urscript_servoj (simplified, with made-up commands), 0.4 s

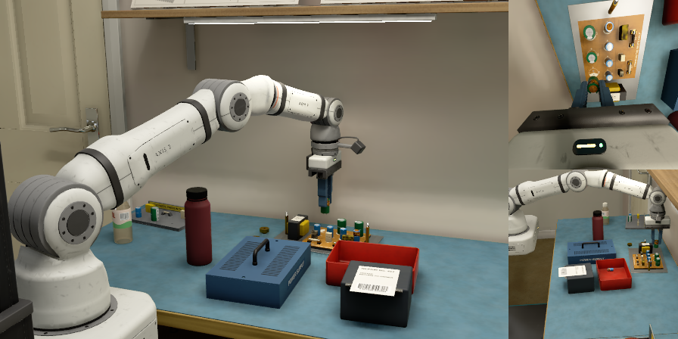R joints 18 66 39 0 74 -103, 772 -237 92, 1 0 -100, -100 9 -1, 21. Torso joints 479. Base. Camera -681 -627 546, 90 36 -24, 37 -93 -2
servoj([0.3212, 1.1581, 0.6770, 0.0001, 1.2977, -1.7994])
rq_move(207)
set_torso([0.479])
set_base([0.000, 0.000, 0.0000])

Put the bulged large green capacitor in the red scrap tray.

servoj([0.3200, 1.1410, 0.6412, 0.0001, 1.3520, -1.7981])
rq_move(255)
